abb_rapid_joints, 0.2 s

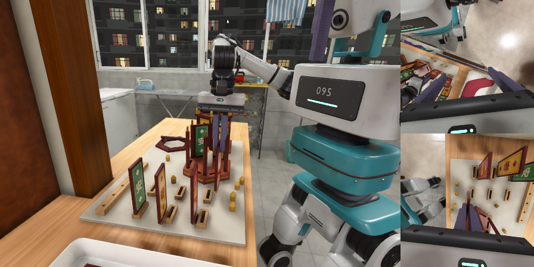R joints 121 26 -109 104 -64 80 13, 417 -88 189, 0 0 -100, 84 -54 0, 7. L joints 160 36 -116 90 -35 110 -129, 330 201 455, 0 0 -100, 0 100 0, 128. Torso joints 365. Base. Camera 645 440 442, -28 -90 -34, -95 30 1
T_ROB_R: MoveAbsJ [120.8,26.4,-108.9,103.6,-64.3,80.3,13.3], vmax, fine, tool0;
T_ROB_R: g_MoveTo 7.5;
T_ROB_L: MoveAbsJ [160.4,35.5,-116.2,89.6,-35.4,110.3,-129.2], vmax, fine, tool0;
T_ROB_L: g_MoveTo 128.0;
Set_torso [364.6];
Set_base [0.0,0.0,0.0];

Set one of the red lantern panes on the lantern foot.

T_ROB_R: MoveAbsJ [125.0,29.0,-108.0,111.0,-61.7,80.5,16.4], vmax, fine, tool0;
T_ROB_R: g_MoveTo 0.5;
T_ROB_L: MoveAbsJ [160.4,35.6,-116.2,89.7,-35.4,110.2,-129.1], vmax, fine, tool0;
Set_base [0.1,0.0,0.0];
